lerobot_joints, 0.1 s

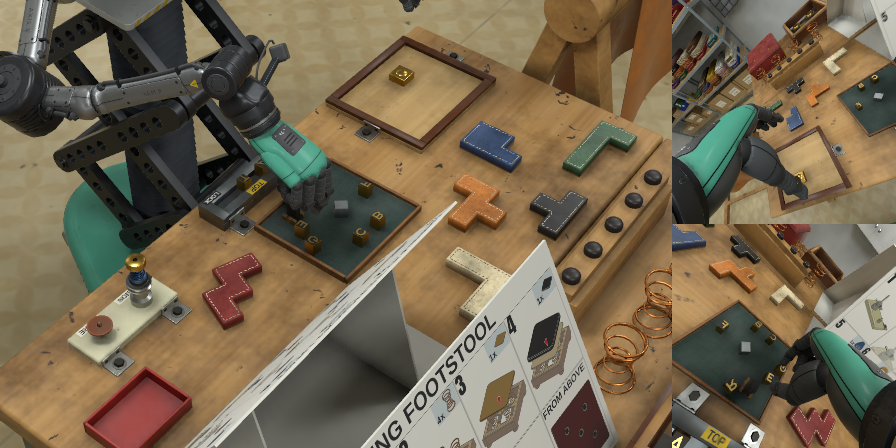R joints 40 55 -19 103 52 -77 17, 564 -333 73, 0 0 -100, 100 9 0, 14, tips 15 27 124, 15 67 125, 7 43 73, -10 40 66, -22 39 59. L joints 108 17 -77 99 65 -98 77, 495 -47 240, 0 0 -100, -100 0 0, 96, tips 15 12 123, 21 -106 124, 4 -106 125, -13 -107 122, -28 -104 102. Torso joints 232. Camera 1206 -1244 1175, -38 59 -72, 83 56 2
{"right_j1.pos": 40.0, "right_j2.pos": 54.5, "right_j3.pos": -18.6, "right_j4.pos": 102.9, "right_j5.pos": 52.1, "right_j6.pos": -77.4, "right_j7.pos": 17.0, "right_grip.pos": 14, "right_thumb_x.pos": 15.5, "right_thumb_y.pos": 26.6, "right_thumb_z.pos": 124.5, "right_index_x.pos": 14.9, "right_index_y.pos": 67.3, "right_index_z.pos": 125.1, "right_middle_x.pos": 6.7, "right_middle_y.pos": 43.2, "right_middle_z.pos": 73.5, "right_ring_x.pos": -9.6, "right_ring_y.pos": 40.0, "right_ring_z.pos": 66.0, "right_little_x.pos": -21.6, "right_little_y.pos": 39.0, "right_little_z.pos": 59.3, "left_j1.pos": 108.0, "left_j2.pos": 17.1, "left_j3.pos": -76.6, "left_j4.pos": 98.9, "left_j5.pos": 65.2, "left_j6.pos": -98.3, "left_j7.pos": 77.0, "left_grip.pos": 100, "left_thumb_x.pos": 15.1, "left_thumb_y.pos": 12.0, "left_thumb_z.pos": 123.1, "left_index_x.pos": 21.1, "left_index_y.pos": -105.7, "left_index_z.pos": 124.2, "left_middle_x.pos": 4.0, "left_middle_y.pos": -106.2, "left_middle_z.pos": 125.3, "left_ring_x.pos": -12.5, "left_ring_y.pos": -106.9, "left_ring_z.pos": 121.6, "left_little_x.pos": -28.1, "left_little_y.pos": -104.4, "left_little_z.pos": 102.2, "t1.pos": 232.3}

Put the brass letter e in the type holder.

{"right_j1.pos": 40.0, "right_j2.pos": 54.3, "right_j3.pos": -19.0, "right_j4.pos": 102.8, "right_j5.pos": 51.2, "right_j6.pos": -77.4, "right_j7.pos": 17.6, "right_grip.pos": 15, "right_thumb_x.pos": 15.5, "right_thumb_y.pos": 25.9, "right_thumb_z.pos": 124.4, "right_index_x.pos": 14.8, "right_index_y.pos": 67.0, "right_index_z.pos": 125.0, "right_middle_x.pos": 6.6, "right_middle_y.pos": 43.3, "right_middle_z.pos": 73.4, "right_ring_x.pos": -9.7, "right_ring_y.pos": 40.0, "right_ring_z.pos": 66.1, "right_little_x.pos": -21.5, "right_little_y.pos": 39.0, "right_little_z.pos": 59.4, "left_j1.pos": 108.0, "left_j2.pos": 17.1, "left_j3.pos": -76.5, "left_j4.pos": 98.9, "left_j5.pos": 65.2, "left_j6.pos": -98.3, "left_j7.pos": 77.0, "left_grip.pos": 100, "left_thumb_x.pos": 15.1, "left_thumb_y.pos": 12.0, "left_thumb_z.pos": 123.1, "left_index_x.pos": 21.1, "left_index_y.pos": -105.7, "left_index_z.pos": 124.2, "left_middle_x.pos": 4.0, "left_middle_y.pos": -106.2, "left_middle_z.pos": 125.3, "left_ring_x.pos": -12.5, "left_ring_y.pos": -106.9, "left_ring_z.pos": 121.6, "left_little_x.pos": -28.1, "left_little_y.pos": -104.4, "left_little_z.pos": 102.2, "t1.pos": 232.4}
